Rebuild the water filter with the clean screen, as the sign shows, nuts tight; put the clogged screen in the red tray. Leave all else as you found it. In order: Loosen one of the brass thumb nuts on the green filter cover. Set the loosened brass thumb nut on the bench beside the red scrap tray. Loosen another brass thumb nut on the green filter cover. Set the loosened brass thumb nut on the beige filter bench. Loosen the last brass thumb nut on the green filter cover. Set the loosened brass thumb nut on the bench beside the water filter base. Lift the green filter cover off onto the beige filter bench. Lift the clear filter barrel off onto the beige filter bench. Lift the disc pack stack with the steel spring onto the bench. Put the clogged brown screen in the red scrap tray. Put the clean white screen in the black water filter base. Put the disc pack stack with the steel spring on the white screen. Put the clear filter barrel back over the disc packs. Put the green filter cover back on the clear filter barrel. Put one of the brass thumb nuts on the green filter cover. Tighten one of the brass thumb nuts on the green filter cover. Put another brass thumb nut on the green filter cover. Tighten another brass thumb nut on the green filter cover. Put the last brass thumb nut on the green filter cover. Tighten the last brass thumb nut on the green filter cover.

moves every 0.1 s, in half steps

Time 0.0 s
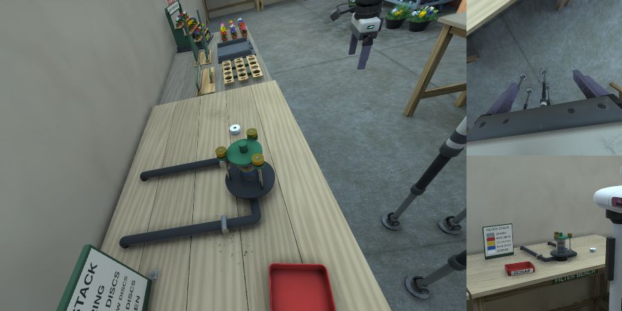C544 R589584433500600500516500599110e677545436

hold
R500494500
R500480500e500482500
R500464500e500464500
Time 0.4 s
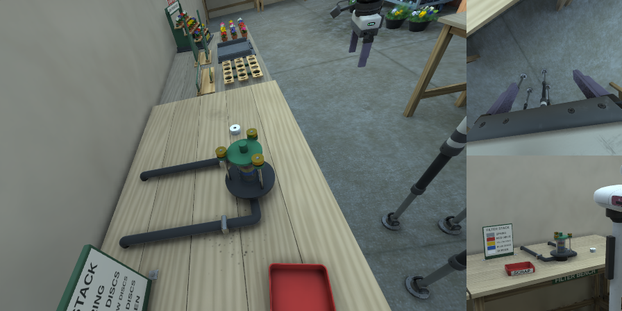C544 R589581433500600500516501599110e676544436

R500456500e500456500
R500460500e500460500
R500470500e502464500
R500486500
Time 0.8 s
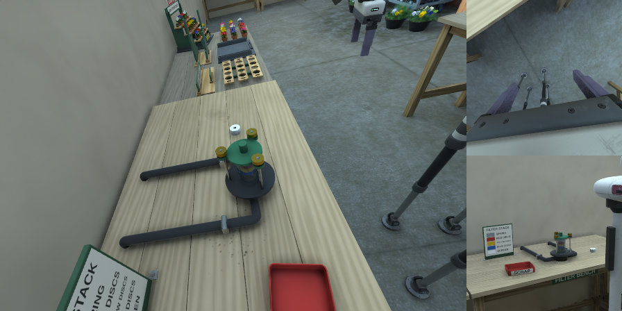C544 R589573433500600500516500599110e677535436

hold
hold
R500498500
hold
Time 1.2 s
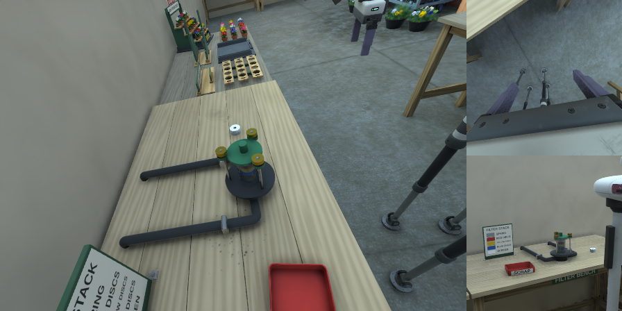C544 R589573433500600500516500599110e677534436

B501500500
B510498500
B525495500
B538493500
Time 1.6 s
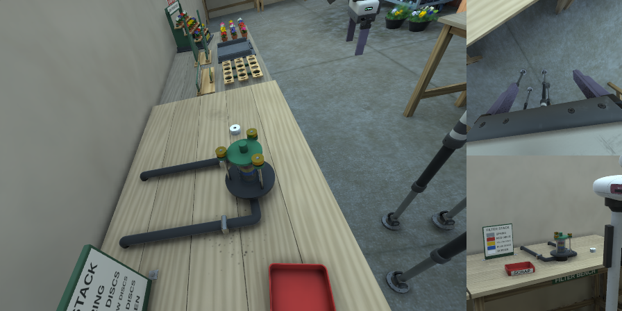C544 R583573435499600500516500599110e672534438

B542493500
B535494500
B520496500
hold
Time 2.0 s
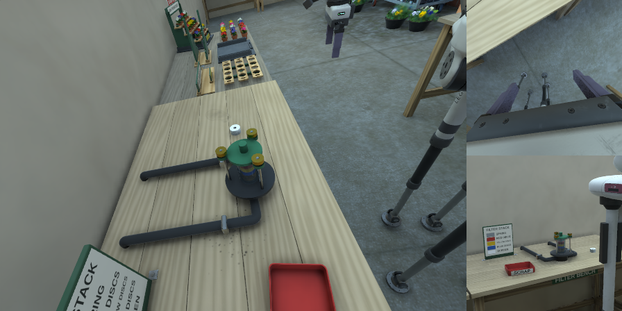C544 R569573439500600499516501599110e658534443

hold
hold
hold
hold
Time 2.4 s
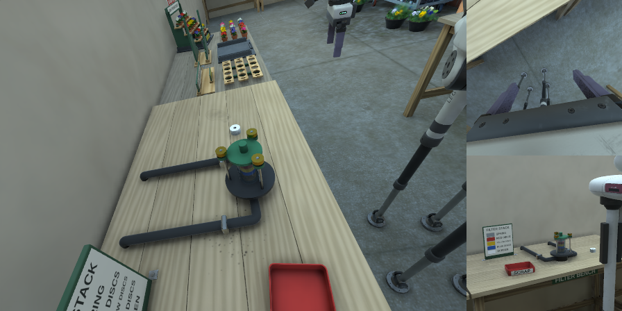C544 R571573439500600500516500599110e659534442

hold
R484500482500508500496
R464500462500518500488e463488510
R446500444500530500500e437496521
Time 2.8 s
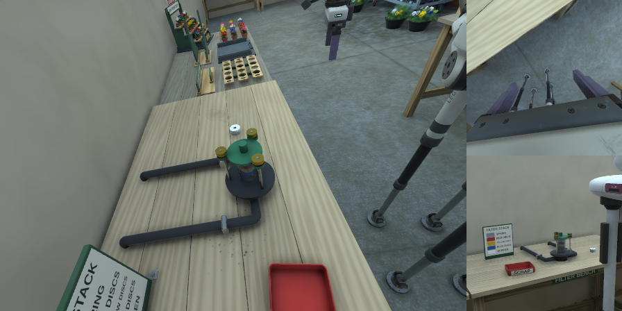C544 R565573434500600500525500597110e655533443

R435500430500538500481e421492523
R428500425500542500500e409490520
R428498423500544500485e404490515
R428498423500546502500e398500513
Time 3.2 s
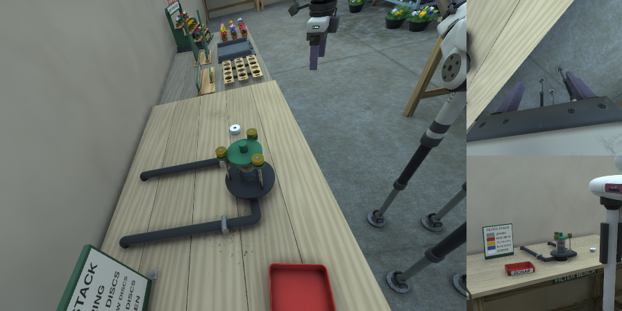C544 R550573417500600500554500584084e636531448

R428498423500548502492e397498506
R428500423498550500500e400486493
R428500425498550500493e397492488
R428498425500550502500e393504486
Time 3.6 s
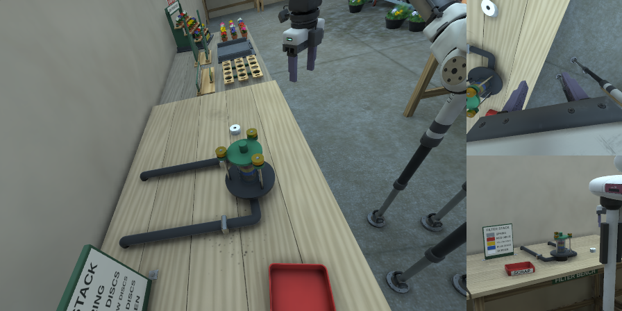C544 R534573401501600500581500559069e613529447

R428498425500550502492e396502478
R428498423500550502500e397502470
R428498423500548502500e399504464
R428500423500548502500e402508459
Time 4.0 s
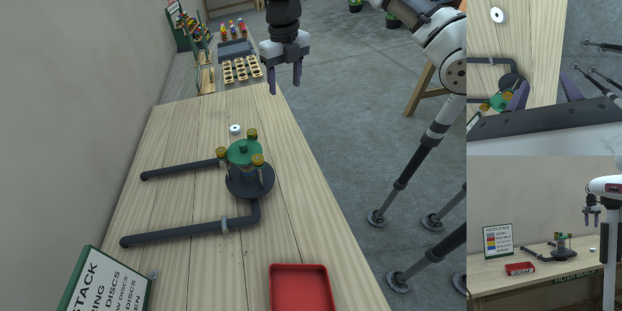C544 R518572385500600500596500526061e590530441

R428500425500546502500e405508451
R428498425500544500500
R431498430500542500500
R441498437500536502500
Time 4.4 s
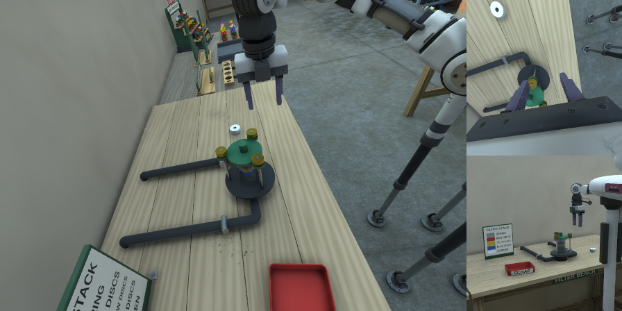C544 R503572369501600500600499494061e571529429

R451500448500528502500
R464498464500518502500
R476498477500510502500
R489500491498506502500
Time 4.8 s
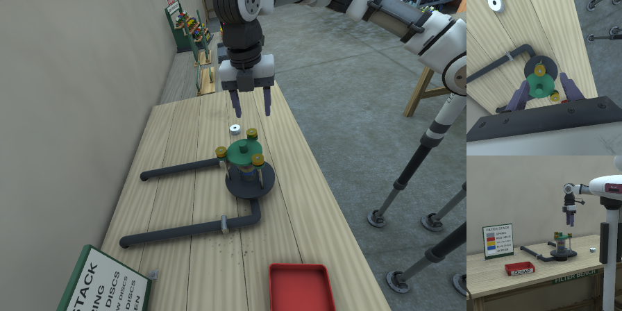C544 R496572362500600500598500482061e563528420

hold
R500500502500500500500
hold
R498504500500500500484
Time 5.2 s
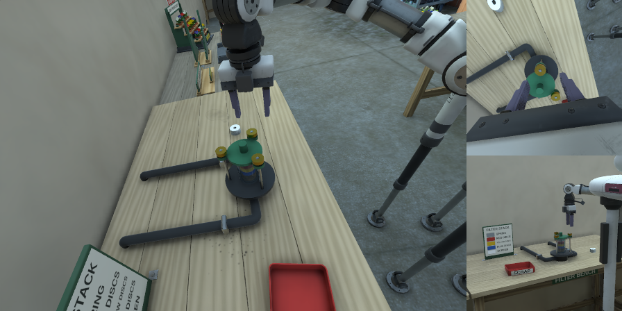C544 R496572362500600500598500481061e563528420

R494526503
R487548505500500500482e493518505
R487562505e495520508
R492562501
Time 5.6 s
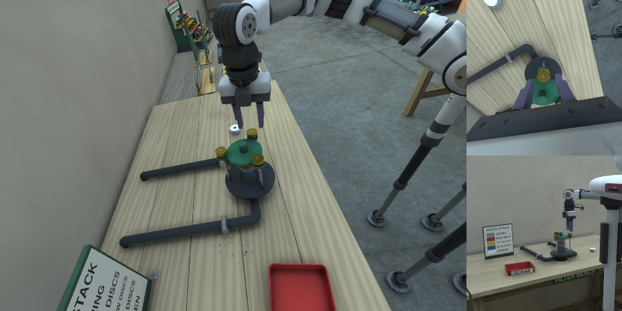C544 R494583362500600500598500481043e562532421

R498548502
R500532502
R500516500
hold
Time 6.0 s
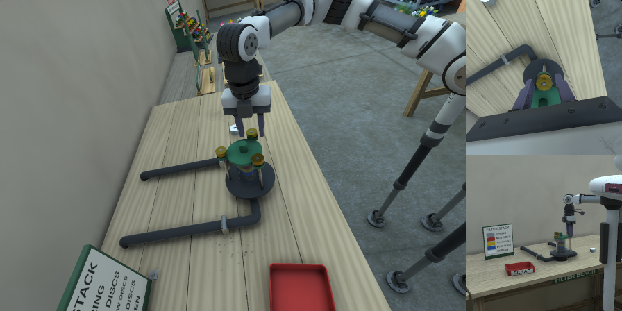C544 R494589363500600500598500481043e561535422

hold
hold
R500498500500502500500
R500500500500502500460
R500500500500500500460
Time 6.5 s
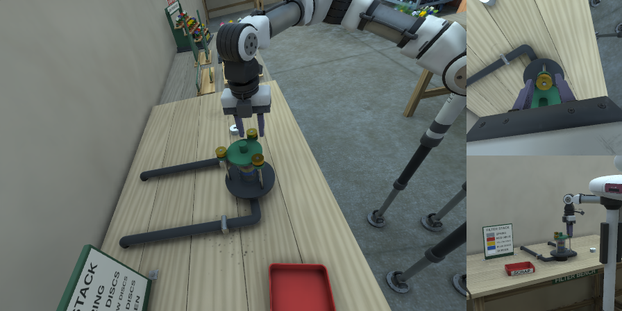C544 R494589363500600500598500480043e561535422

R500500500500500500460
hold
R500500500500500500471
hold
R500500500500496500500
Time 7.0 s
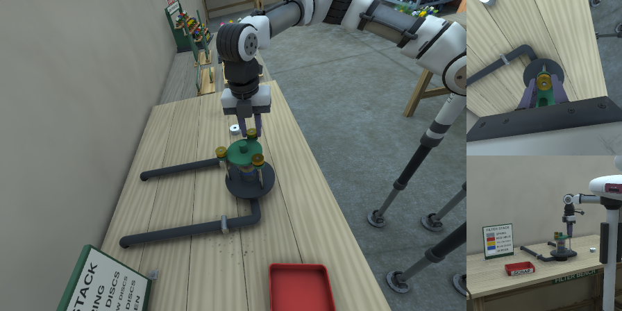C544 R494589363500600500598500480028e561535422

R500500500500478500500
R498500500500454500500
R498500500500424500500e496516504
R498500500500402500500
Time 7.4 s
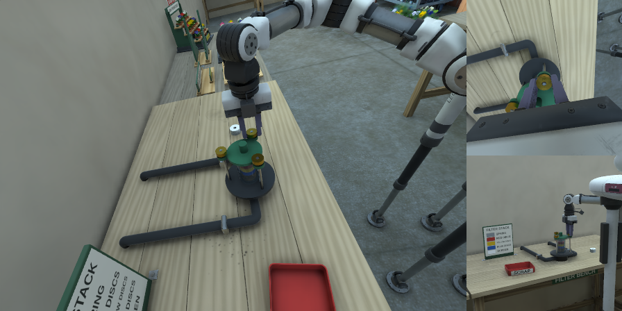C544 R494589363500600500599500513028e560538423

R498500500500394500500e494522503
R498498500500392502500
R498498500500392502500e496518504
R498498500500392502500
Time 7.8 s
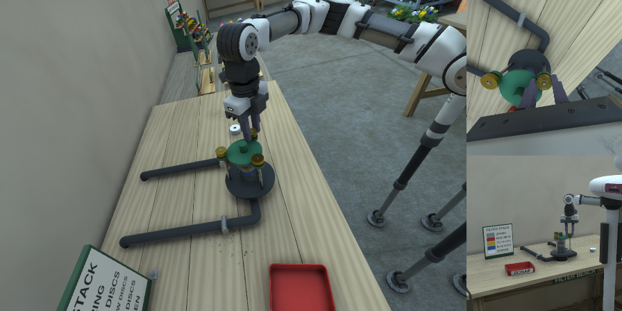C544 R494589363500600500560500580028e559542424

R498498500500392502500
R496498500500392502500e494520501
R496498500500390502500
R496498500500390502500e496514500
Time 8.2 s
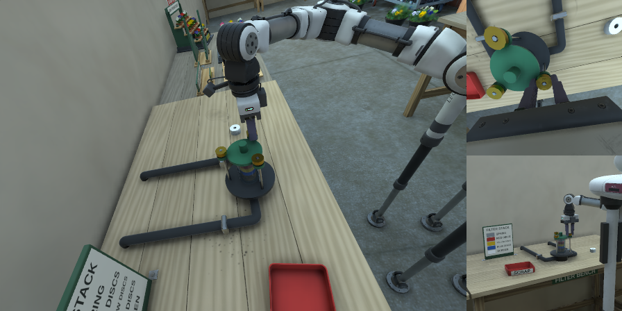C544 R494589363501600500484500599028e557547424

R496498500500392502500
R496498500500392502500e500492498
R496498498500392502500e502484498
R498498498500392502500
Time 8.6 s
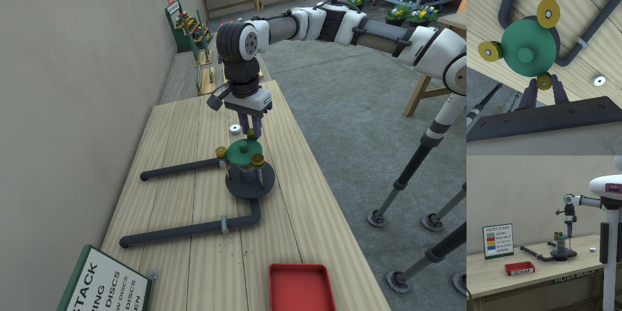C544 R494589363501600500418501557028e557547424

R498498498500392502500e496512500
R498498498500390502500e502494500
R498498498500390502500e504482498
R498498498500392502500
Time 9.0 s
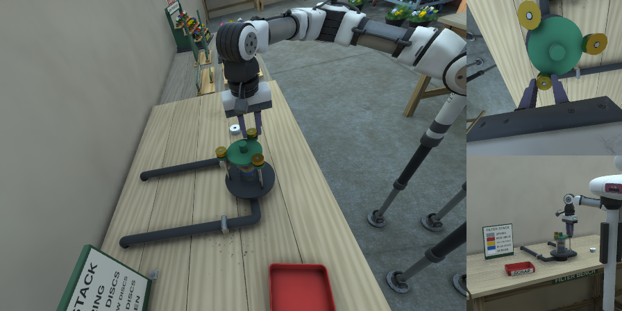C544 R494589363501600500402501480028e557547424

R498498498500392502500e496512500
R498498498500392502500e498506500
R498498498500392502500e504486500
R500498498500392502500e502492500
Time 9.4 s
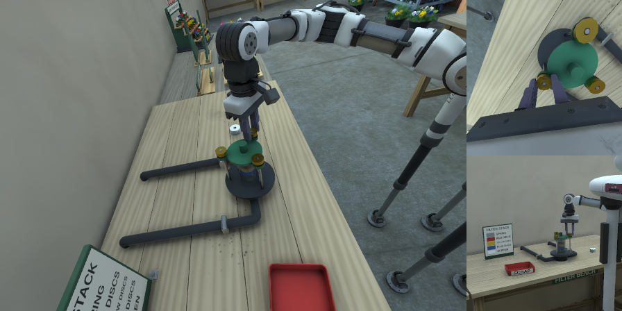C544 R494589363501600500447501415028e557547424

R500498498500392502500e500506502
R500498498500394500500
R500498500500414500500e496512500
R500498500500438500500
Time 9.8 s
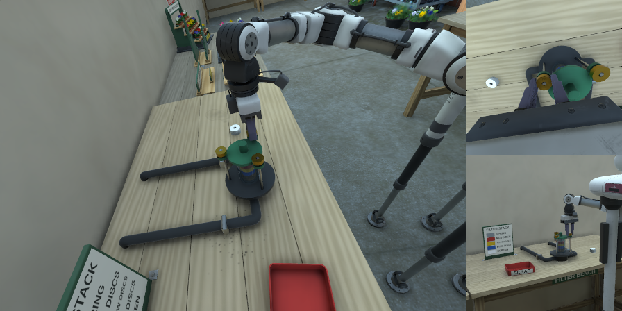C544 R494589363500600500518500402028e557550424

R500498500500466500500
hold
hold
R500498500500500500510
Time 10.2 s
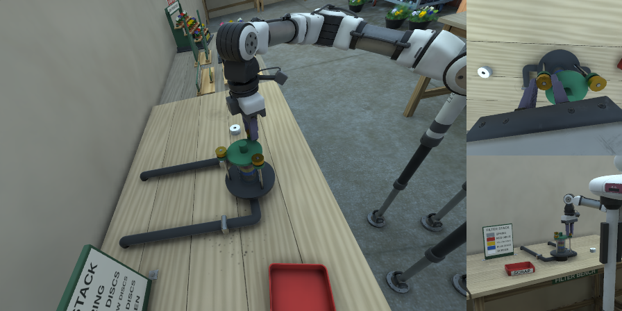C544 R494589363500600500532500405028e556550424

R500498500500500500509
hold
hold
R500502500500504500500
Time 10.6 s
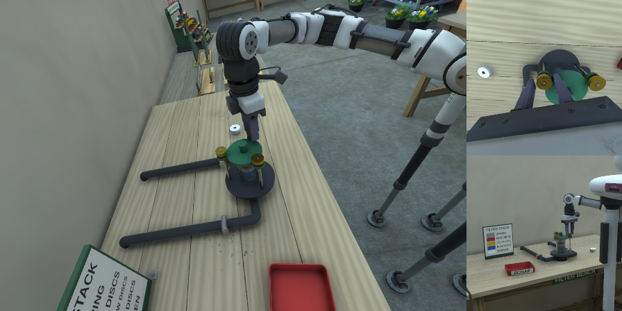C544 R494588363500600500532500405037e556550424

R500502500500522500500
R500500500500546500500e504488500
R500500500500576500500
R500500500500596500500e506482501
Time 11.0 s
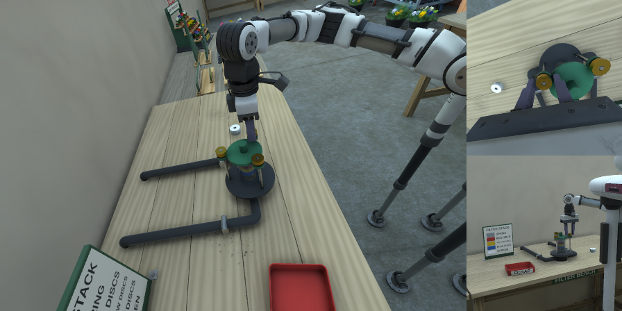C544 R494589363500600500490500401037e557549424

R500500500500606500500
R500500500500608500500e508480501
R500500500498608500500
R500500500500608500500e508480501
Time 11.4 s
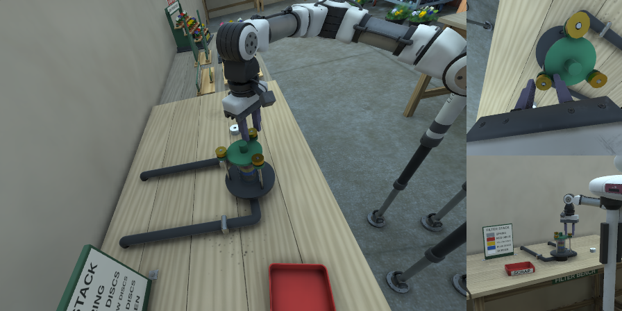C544 R494589363500600500422500438037e558545424

R500500500500608500500
R500500500500608500500e508476499
R500500502500608500500
R500498500500608500500e508474497
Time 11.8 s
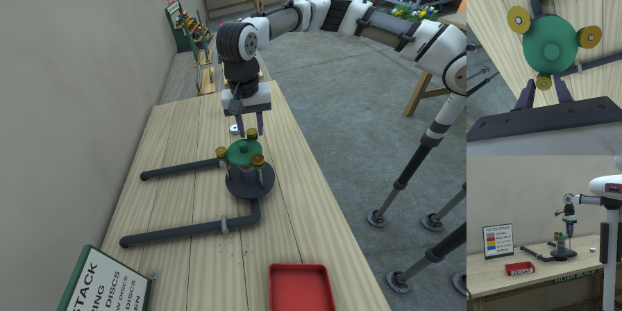C544 R494588363500600500401500514037e559540423

R500500500498608500500
R500500500498608500500
R500500500500608500500e502498500
R500500500500608500500
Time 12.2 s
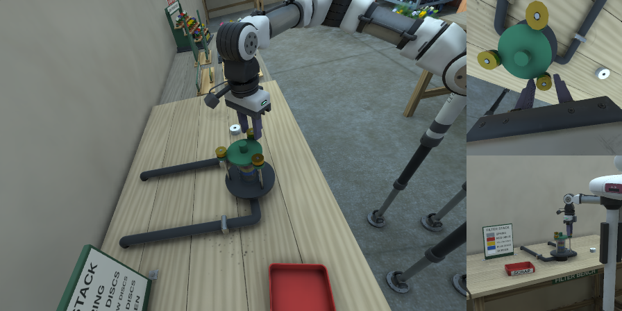C544 R494588363500600500441500581037e560537423

R500500500500608500500
R500500500500608500500e502502502
R500500500498608500500
R500502500498608500500
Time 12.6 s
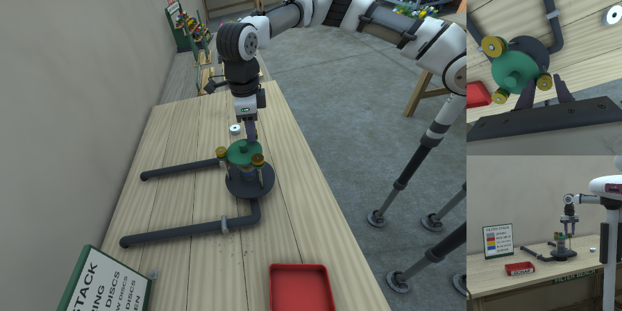C544 R493589363500600500518500598037e561537423

R500500500500608500500e500500500
R500498498500608500500
R500500500498608500500e498506502
R500500500500608500500e500508504
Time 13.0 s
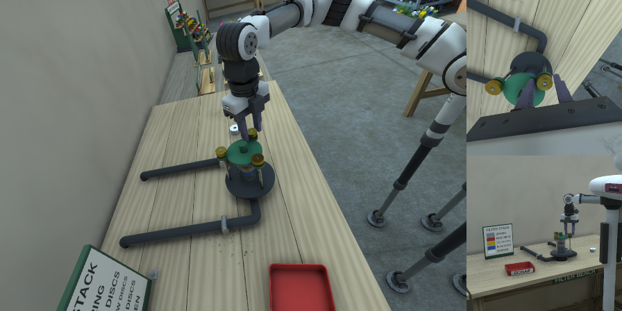C544 R494588363500600500583500555037e561537423

R500500500500608500500
R500500500500604500500
R500500500500586500500
R500500500500562500500e500506502
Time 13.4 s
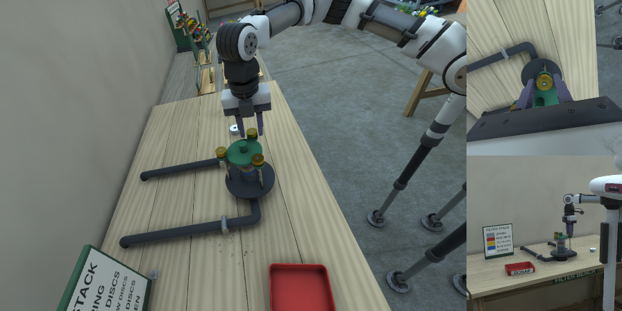C544 R494588363500600500599500489037e561535422

R500500500500532500500
hold
R500500500500502500500
R500500500500500500463
